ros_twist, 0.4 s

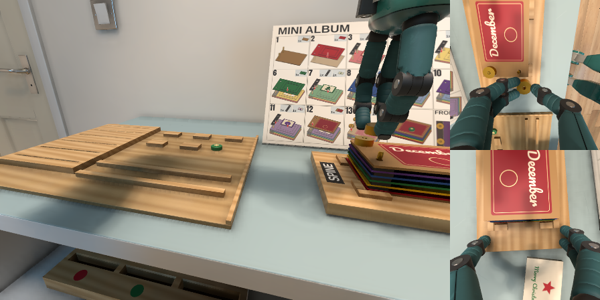R 553 -149 896, -7 37 -93, 97 25 3, 114, tips 0 -66 145, 12 65 147, -12 65 146. L 467 9 968, 1 -1 -100, -98 -19 0, 16, tips 0 18 146, 12 -16 146, -12 -16 147. Base. Head 30 21. Camera 185 46 1018, 81 47 -36, 50 -87 0

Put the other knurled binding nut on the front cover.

right_twist: {linear: {x: 0.000, y: 0.000, z: 0.000}, angular: {x: 0.00, y: 0.00, z: 0.00}}
right_gripper: {position: 0.112}
right_thumb: {thumb_x: 0.000, thumb_y: 0.002, thumb_z: 0.000}
right_index: {index_x: 0.000, index_y: 0.000, index_z: 0.000}
right_middle: {middle_x: 0.000, middle_y: 0.000, middle_z: 0.000}
left_twist: {linear: {x: 0.012, y: -0.032, z: 0.000}, angular: {x: -0.01, y: 0.03, z: 1.23}}
left_gripper: {position: 0.002}
left_thumb: {thumb_x: 0.000, thumb_y: 0.000, thumb_z: 0.000}
left_index: {index_x: 0.000, index_y: 0.000, index_z: 0.000}
left_middle: {middle_x: 0.000, middle_y: 0.000, middle_z: 0.000}
cmd_vel: {linear: {x: 0.000, y: 0.000}, angular: {z: 0.000}}
head: {pan: 0.00, tilt: 0.00}
